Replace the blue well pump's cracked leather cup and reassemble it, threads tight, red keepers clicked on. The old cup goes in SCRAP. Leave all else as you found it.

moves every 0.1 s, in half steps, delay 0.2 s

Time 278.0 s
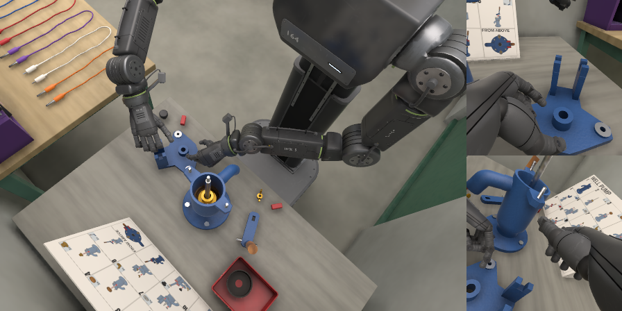C567 R466706348508599494527492404000t554580567i519568588m504570593r489566589l473557577e468645442 L492730351447572545565499576031t513491605i513430606m505464562r492466556l482468550e603683338

R502542500499492540500
R502532500498494532500
R502520500498496520500
hold
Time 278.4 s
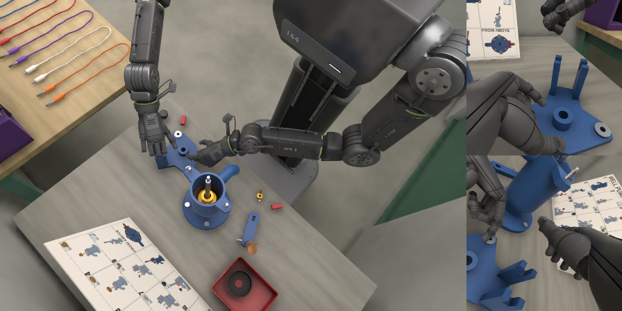C567 R465714348485599493532498405000t554580567i519568588m504570593r489566589l473557577e470648442 L492730351447572545565499576031t513491605i513430606m505464562r492466556l482468550e603683338

hold
hold
hold
hold
hold
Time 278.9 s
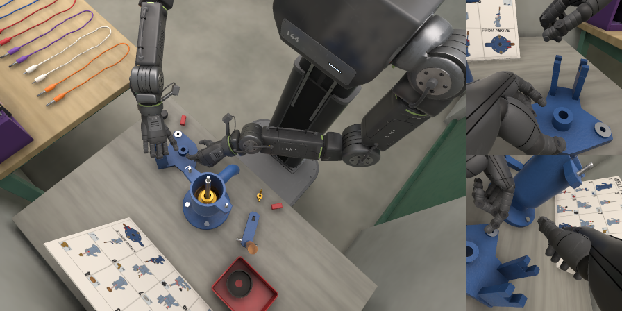C567 R465715348481598492533499406000t554580567i519568588m504570593r489566589l473557577e470649442 L492730351447572545565499576031t513491605i513430606m505464562r492466556l482468550e603683338

R504498499
L502498498
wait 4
Rt507492506i500503506m500501501r500499500
Rt510467522i501512514m500505505r500493497l501496499
Rt494441534i501517515m501510508r501476485l503486494
Rt461424532i501517509m501516510r502471475l506479484
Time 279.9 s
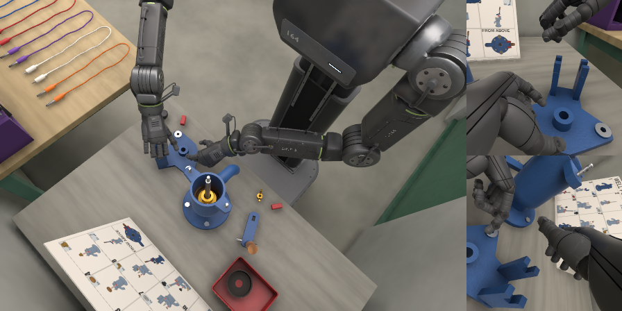C567 R465715348481598492533499406000t558576570i519570592m504571594r489565589l473557577e471649442 L492730351447572545565499576031t513491605i513430606m505464562r492466556l482468550e603683338

Rt456440518i500508503m501511506r502477472l507480478
Rt466464504i500500501l507489481
Rt485484498i500501500m500504501
Rt493492498r500499496l502499495
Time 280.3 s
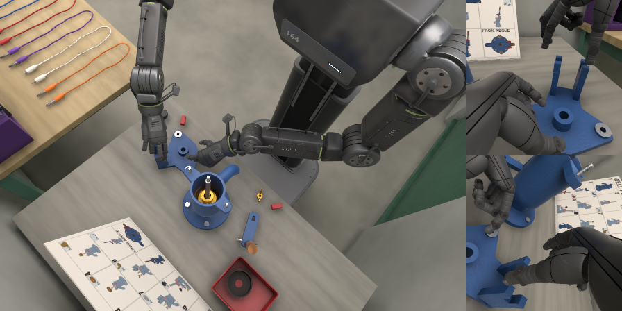C567 R465715348481598492533499406073t527501606i520588604m505586604r491535562l479535559e471649442 L492730351447572545565499576031t513491605i513430606m505464562r492466556l482468550e603683338

Rt493496499
Rt495498499r500500499
R502506500t497504501i500495501m500495500l500500499 L498502500t500497500i500501500
R504524501 L486510497t501485498i501513498m500500499r500500499l501499499
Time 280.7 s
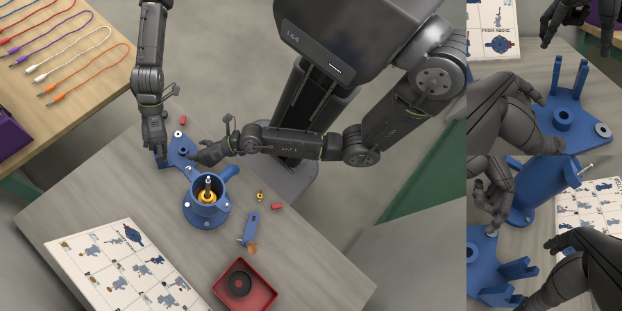C567 R465715348481598492533499406080t515490604i520590604m505590605r491534556l482533551e471649442 L492730351447572545565499576031t513491605i513430606m505464562r492466556l482468550e603683338

R504540501i500495501m500495500 L474520497t500498500i500501500m500499500r500499500l501499500
R504548501502500500500t500511502i500496502m500497501r500500499 L465530500t500502500i500499500r500499500
R504548501t499501500i500499500m500499500r501500500 L464536506r500500501
R504546501t500508501i500495500m500495500r500500499 L467536512e452496518
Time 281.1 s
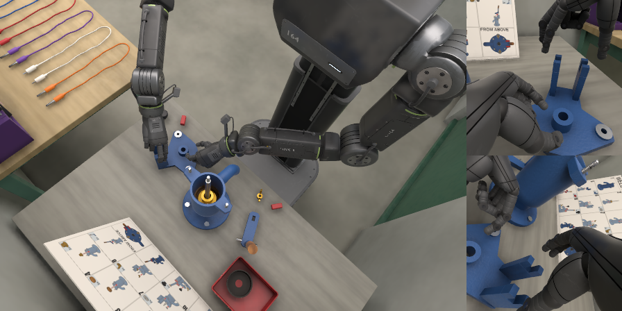C567 R465719348481598492534499406077t513494605i520584605m505585605r491534556l482533550e472651441 L489732351447572545565499576021t513484604i513436605m505463562r492466555l482467550e599683339

R502540500t500518501i499490501m500490500r500500498l501500498 L475530516m500501500e459494511
R504530501t500497499i500502500m500501500r500500501l501500500 L483522513e469496504
R502518500t500492498i500505499r500500501 L492514511e480496500
Rt500488498l500500501 Le488498500
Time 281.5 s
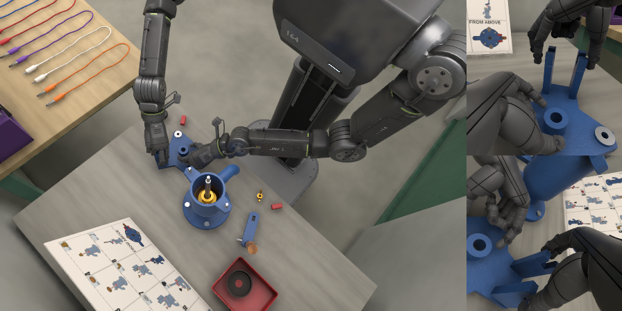C567 R465727348481598493534500406060t513504606i519577606m505578606r492534554l482533549e473654439 L483738353447572545565499576028t513489605i513433605m505463563r492466556l483467550e592683341

R502502498t500494499
Rt500498500
Rt500506500i500495500m500496500 Lt500495500i500505500
Ri500494500
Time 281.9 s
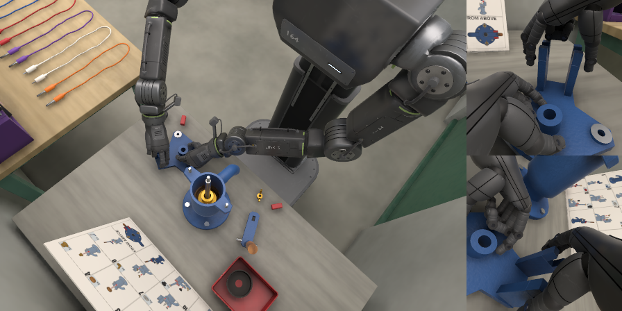C567 R465728348481598493534500406077t513494604i520583605m505584605r492534555l482533550e473655439 L482739354447572545565499576028t513489605i513433605m505464562r492466556l483467550e591682341

Ri500494500m500495500 Lt500495500i500505500
Rt500504500i500494500m500495500 Lt500495500i500505500
Rt500505500i500494500m500495500 Lt500496500i500505500
Rt500505500i500494500m500495500 Lt500496500i500506500
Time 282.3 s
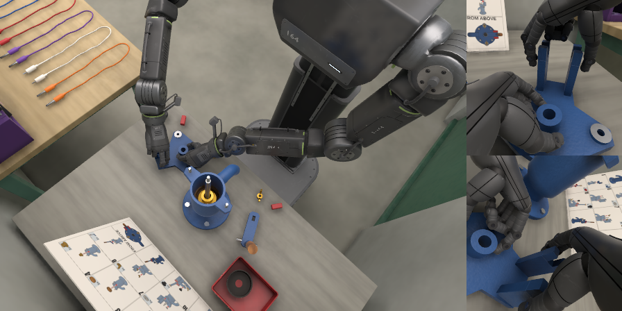C567 R465728348481598493534500406065t513500604i520577605m505579605r492534555l482533550e473655439 L482739354447572545565499576021t513484605i513438605m505464562r492466556l483467550e591682341

Rt500505500i500499500m500495500 Lt500496500i500500499
Rt499500500m500495500 Lt500496500
Rt500504500i500497500m500498499 Lt500495499i501508499r500500499
Rt501525497i499486499m500489498r500500498l500500499 Lt502477492i504528491m500500498r500500498l500500499
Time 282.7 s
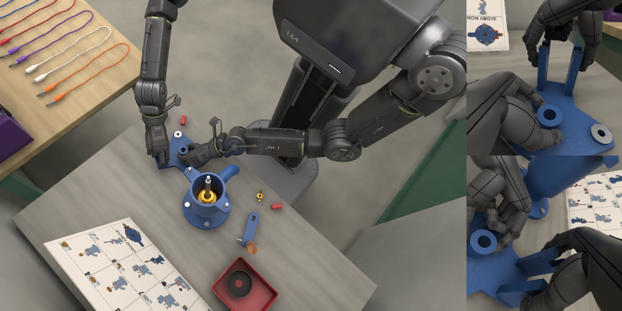C567 R465728348481598493534500406057t513504604i520574605m505574606r492534555l482533550e473655439 L482739354447572545565499576016t513480605i513439605m505464562r492466556l483467550e591682341

Rt504544489i499476497m500480495l500500498 Lt505461480i508542478m500500497r500500497l500500498
Rt505551482i498472495m500474493r500500497 Lt506456473i508545470
Rl501500498 L502498500500500502500m500500497r500500498l500500498
Rt505551480i498470494m499473492r500500498l501501498 Li509545470m500500497r500500498l500500498
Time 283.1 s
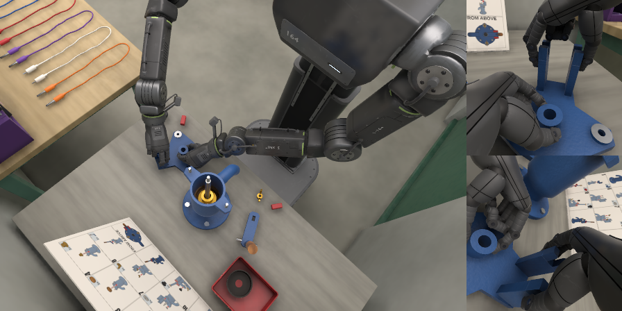C567 R465728348481598493533500406053t513506604i520573605m505573605r492533553l482533549e473655439 L482739354447572545565499576012t512478604i513441605m505464560r492466554l482467548e591682341

Ri498470494r500500498 Lt507459475r500500498
Rr500500498l500500498 Lm500500497r500500498l501500498
hold
Rr500500498l500500498 Lm500500497r500500498l500499498
hold
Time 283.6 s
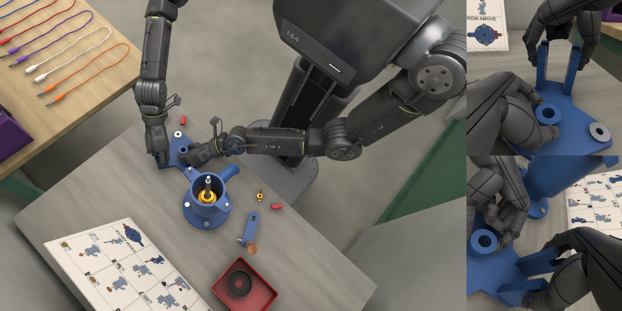C567 R465728348481598493533500406053t513507605i520573605m505573605r492533550l482533545e473655439 L483739354447572546565500576011t512476604i513440605m505464555r492466550l483466545e591682341

hold
Rr500501498l500501498 Lm500499499r500499498l500499498
hold
hold
hold
Rr499501499l500501500 Lr499499499
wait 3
R504496501 L500496498e498498491
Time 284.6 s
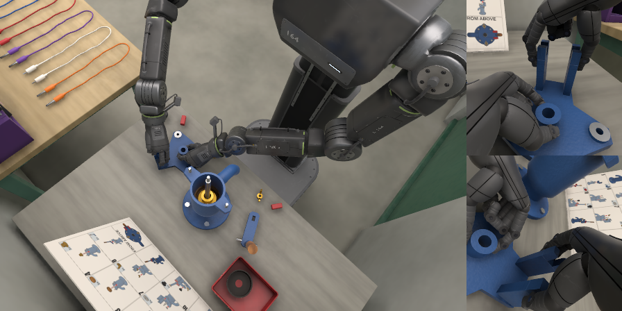C567 R465728348481598493533500406053t512507605i520573605m505573605r491535547l482535543e473655438 L483739354447572545565500576012t512476604i513439605m505463553r491465547l482465543e591682341

R504492501 L500492498e497498485
R504486501 L501486496e498498479
R504480501 L500480498e500500478
R504472501 L502474498e502500480
R504472501500498502500 L502470500e503500482
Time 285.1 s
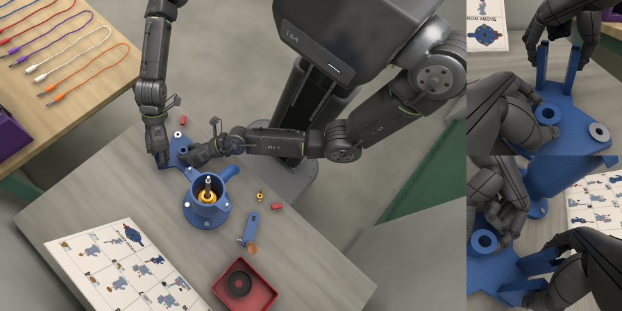C567 R465728348481598493533500406053t513507605i520573605m505573605r491535547l482535543e473654439 L482739354447572545565500576012t511475603i512439605m505463553r491465547l482465543e591682339

R504476501 L502474498e503498486
R504478501 L502476498
L502482498
hold
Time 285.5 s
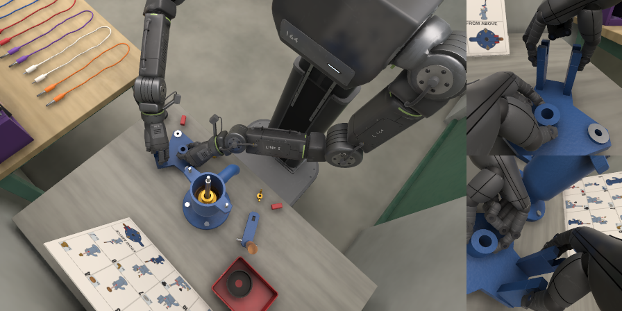C567 R465725348480598493534500406053t513507605i520573605m505573605r491535547l482535543e473653440 L482735354447572545565500576011t510475603i512439605m505463553r491465547l482465543e592682337

hold
Lt510460475r500499500
hold
hold
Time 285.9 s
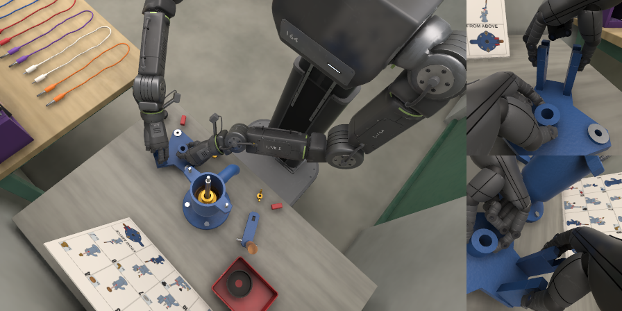C567 R465724348480598493534500406053t514507605i520573605m505573605r491535547l482535543e472653440 L482734354447572545565500576011t511475603i512439605m505463553r491464547l482465543e592682336

R506490501 L502490498
R506478501e496480499 L502478498e498484498
R504460501e496462499 L502460498e498466498
R504442503e496446501 L504440499e498450498
R506430503e497438504 L504428499e501444494
R506430503e497438504 L504428499e501444496
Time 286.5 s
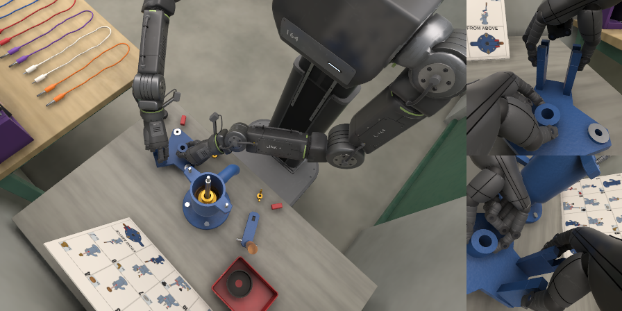C567 R465720347480598493534500406053t514507605i520573605m505573605r491535547l482535543e472648440 L482731354447572545565500576011t511475603i512439605m505463553r491464547l482465543e592678336

R506434501e498442502 L504432499e499444496
R504438501e498444500 L502438498e498444498
R504442501e498444500 L502440498e496444497
R504448501e500446498 L502446498e496444501
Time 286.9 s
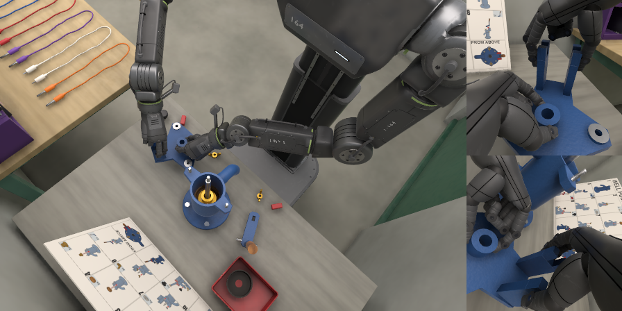C567 R465710348480598493534500406053t514507605i520573605m505573605r491535547l482535543e472638440 L483720354447572545565500576011t511475603i512439605m505463553r491464547l482465543e592669336

R504460501e503456496 L502458498e495450503
Re503474496 Lt511460475i511547471e493468505
L504488499
hold
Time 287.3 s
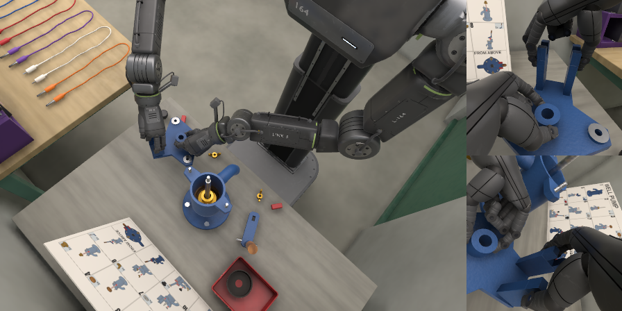C567 R465702347480598493534500406053t514507605i520573605m505573605r491535547l482535543e472631440 L482713354447572545565500576011t511475603i512439605m505463553r491464547l482465543e592661336

hold
R506482503500500500500 L504480499
R506464503 L504464499500498500500
R506436503 L504434499
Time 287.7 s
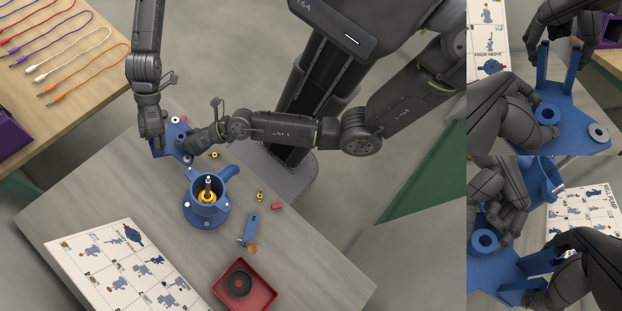C567 R465702347480598493534500406053t513507605i520573605m505573605r491535547l482535543e472631440 L482712354447572545565500576012t512475604i512439605m505463553r491464547l482465543e592661336

R506410503 L504408499e506498469
R506390503 L504388501e503496464
R506378503 L504376501e499494463
R506374503502500498500 L504372501
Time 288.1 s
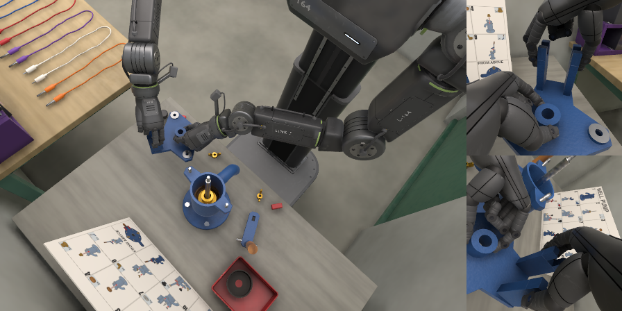C567 R465690348480598493534500406053t513507605i520573605m505573605r491535547l482535543e470626443 L482701354447572545565500576012t512476604i512439605m505463553r491464547l482465543e594661333

R506374503 L506372501500500498500
R506376501 L506372499
R509380498 L509376496502498498500e477492482
R515394483500494500500 L513390482502494500500e481494480
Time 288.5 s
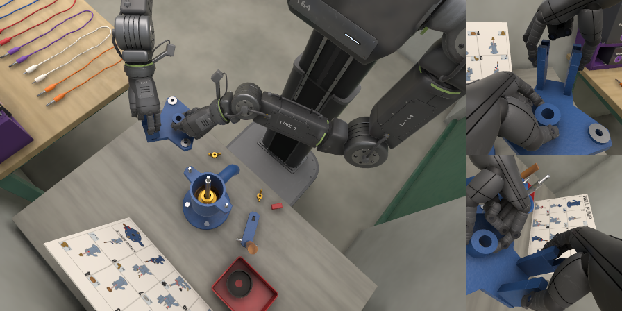C567 R465670348481598494534500406053t513507605i520573605m505573605r491535547l482535543e466617445 L483681354447572545565500576012t512476604i512439605m505463553r491464547l482465543e593660329

R525410464500488500500 L520408467502490500500
R536438437500482500500 L531434445500482500500
R544458415500476500500 L538456426500476500500
R551476398500472500500 L543474410500470500500
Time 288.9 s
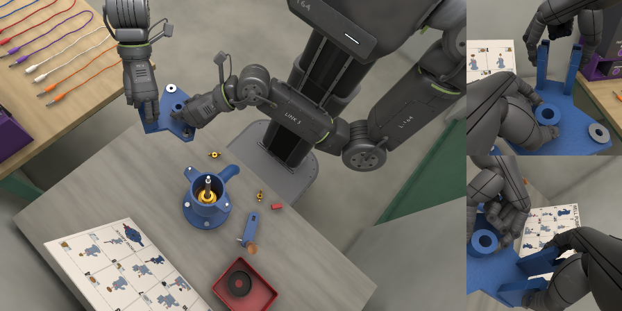C567 R467656343481598492538500408053t513507605i520573605m505573605r491535547l482535543e463616441 L485666350446572543561499579012t512476604i512439605m505463553r491464547l482465543e592659326

R557484389500468500500 L546482403500468500500e540500481
R560488385500468500500 L549486401500466500500e540498479
R560488385500468500500 L549486399500466500500e541496477
R560490385500468500500 L549488399500466500500e538498481
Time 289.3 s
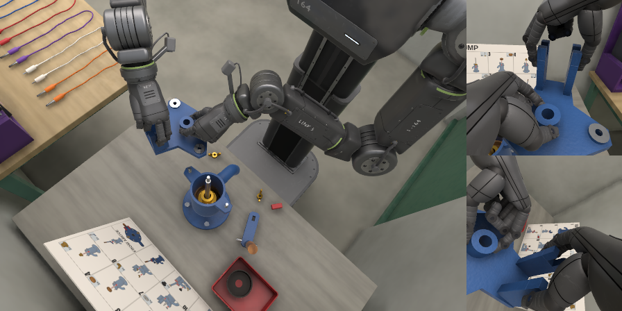C567 R475653326483598490553500415053t513507605i520573605m505573605r491535547l482535543e462623421 L491664335440572534548499588012t512476604i512439605m505463553r491464547l482465543e598659323

R559490387500468500500e510496368 L549488401500468500500e538496483
R558492397500470502500e510482380 L547490409500470500500e533496484
R551494410500474502500e511478396 L543494420500474500500e532496483
R541500434 L535500441500480500500e527496487
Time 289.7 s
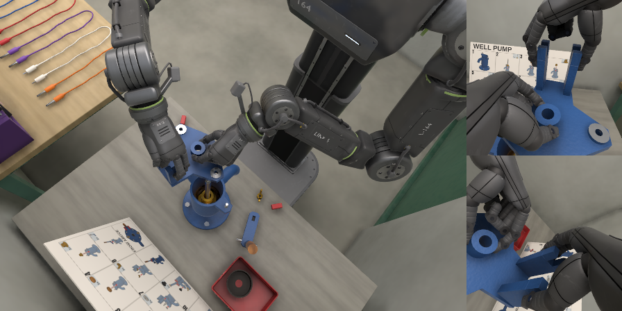C567 R484652307486598488566500425053t513507605i520573605m505573605r491535547l482535543e464624400 L498663319435572524532498595012t512476604i512439605m505463553r491464547l482465543e605659321

R530504459498490500500 L528504460
R520506479t503550480r500501500 L518504477
R512504492 L512502488498496500500
R507502497 L509500496
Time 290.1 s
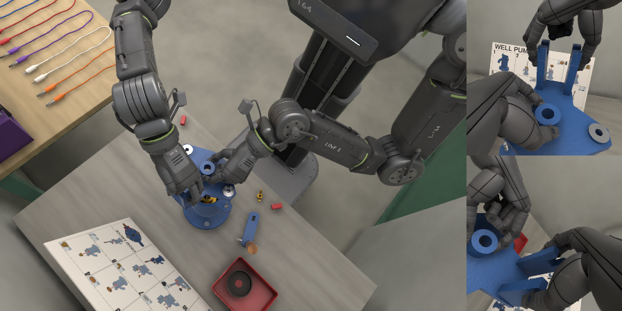C567 R489653298487598486572500431053t513507605i520573605m505573605r491535547l482535543e466623390 L503664311433572518525498597012t512476604i512439605m505463553r491464547l482465543e609658319

hold
hold
hold
R504498503 L504496501
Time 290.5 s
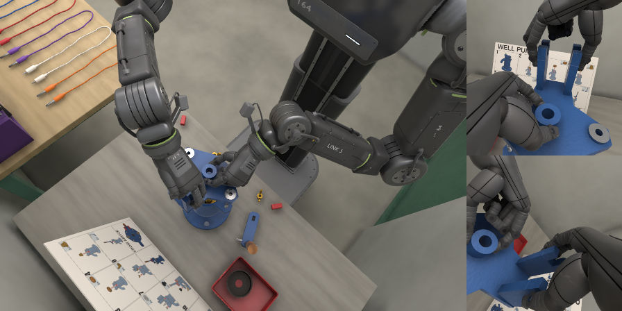C567 R490654297487598486572500431053t513507605i520573605m505573605r491536547l482535543e466623390 L503664310433572517524499597012t512476604i512439605m505463553r491464547l482465543e610658319

L504498501
R503502505500500502500 L504500501
R502506502 L504504501500500502500t511459474i512547472
R502514502 L504512501
R502520502 L504518499
R504528503 L504526499
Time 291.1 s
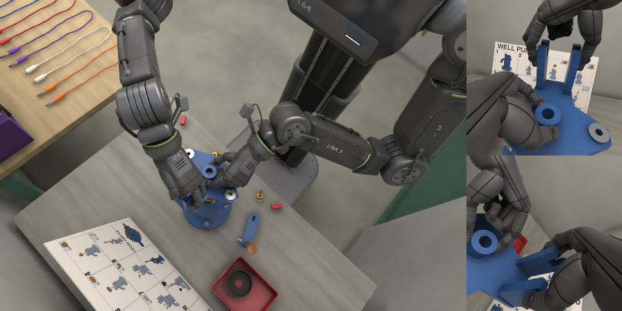C567 R490655297486598486572500431053t512508605i520573605m505573605r491536547l482535543e467624390 L503665310433572518524499597012t512476604i512439605m505463553r491464547l482465543e611658319

R503532505 L504532499
R503536505 L504534501
R503538505 L506536501
R501540504 L506538501e506502503
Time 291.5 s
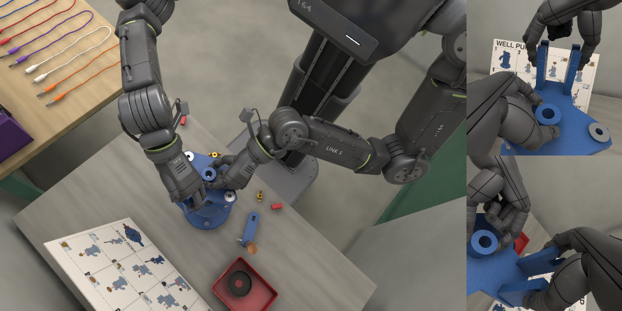C567 R490659297486598486572500431053t512508604i520573605m505573605r491536547l482535543e468626390 L503670310432572518524499597012t513476604i512439605m505463553r491464547l482465543e612658320

R501542504 L504540501e506502503
R501544504 L504542501e504500503
R502542502 L504542499e503500505
R503536505 L506534501e501500504
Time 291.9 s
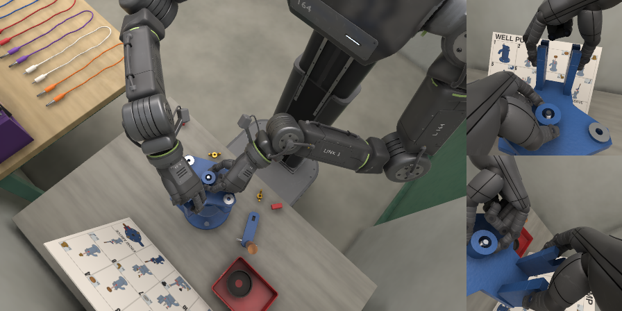C567 R490666297486598486572500431053t512508604i520573605m505573605r491536547l482535543e469629391 L503677310432572518525499597012t513476604i512439605m505463553r491464547l482465543e614659321

R503524505 L506524499
R503512505
hold
Rt505549480i497469493
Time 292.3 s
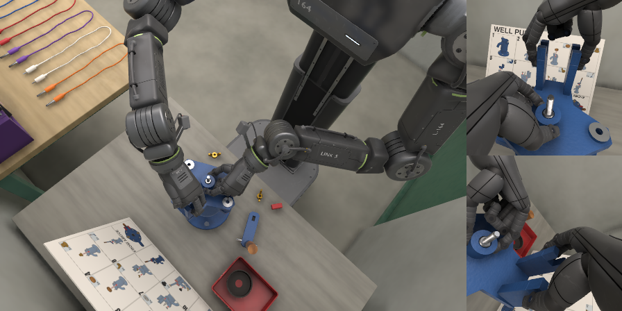C567 R490672297486598486572500431053t512508605i520573605m505573605r491536547l482535543e471630391 L503683310432572518525499597012t513476604i512439605m505463553r491464547l482465543e614659322

L504496501
hold
hold
R502498502
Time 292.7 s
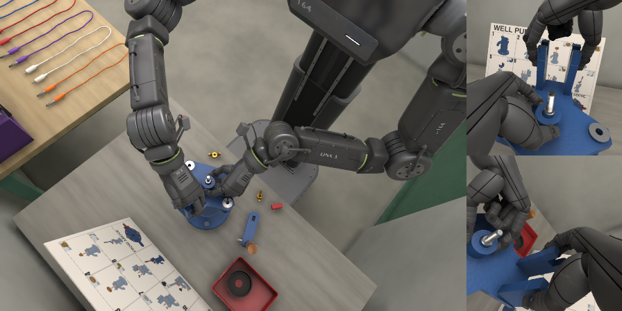C567 R490673297486598486572500431053t512508604i519573605m505573605r491536547l482535543e471630392 L503684310432572518525499597012t513476604i512439605m505463553r491464547l482465543e614659322

L504496501
R504500503 L504498501
R504502503502500502500 L504500501
R504504503 L506504501502498498500
R504508503 L506506501
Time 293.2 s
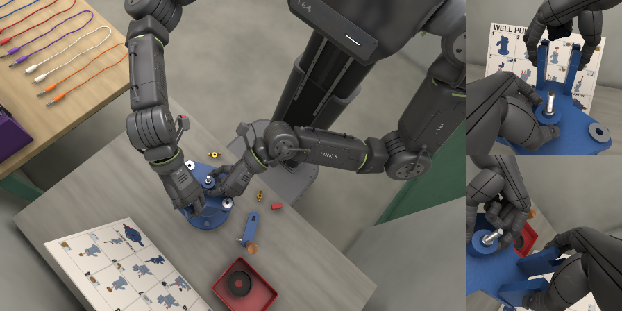C567 R490673297486598486572500431053t512508604i519573605m505573605r491536547l482535543e471631391 L503684310432572518525499597012t513476604i512439605m505463553r491464547l482465543e614659322

R502510502500500500500 L504510501
R502514502 L504512501
R501516504 L504516501
R501518504 L504518501
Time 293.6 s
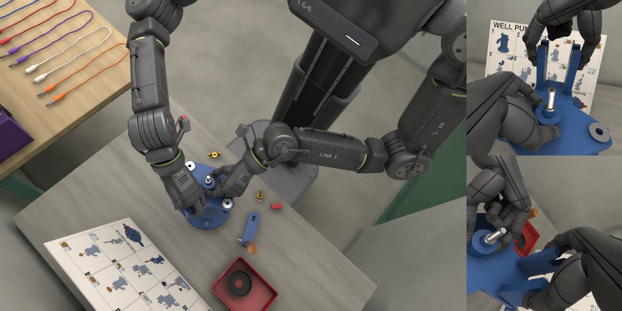C567 R490675297486598487572501431053t512508604i519573605m505573605r491536547l482535543e471631391 L503686311433572518524498597012t513475604i512439605m505463553r491464547l482465543e614659323

R501520504 L504518501
R502520502 L504518501
R502516502 L506514501
R504510503 L506510501
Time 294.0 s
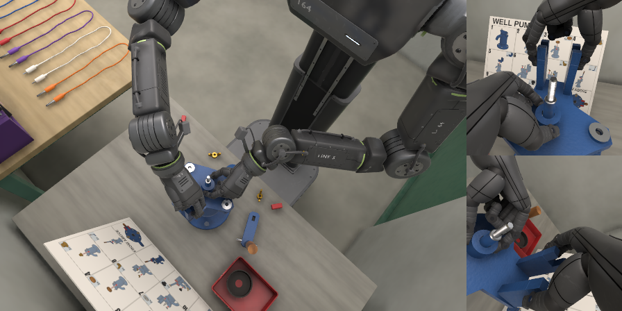C567 R490679297486598487572501431053t512508604i519573605m505573605r491536547l482535543e472632391 L503689311433572518524498597012t513476604i512439605m505463553r491464547l482465543e614659324

hold
hold
L504496501
hold
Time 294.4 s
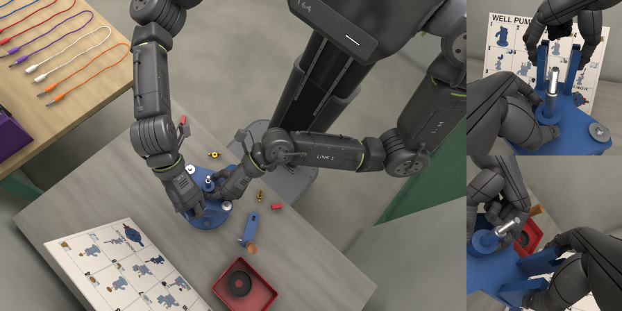C567 R490681297486598487572501431053t512508604i519573605m505573605r491536547l482535543e473633391 L503691310433572518524498597012t513475604i512439605m505463553r491464547l482465543e614659324

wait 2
R502500502t503540489i499476497m500478496 L502498500t507467483i508539482
Rt501514499i500492500m500492500 Lt502488496i502515497
Rt500499500i500501500m500501500 Lt500501500i500499500
Rt500499500i500501500 Li500498500
Rt500499500i500502500m500502500 Lt501501500i500497500
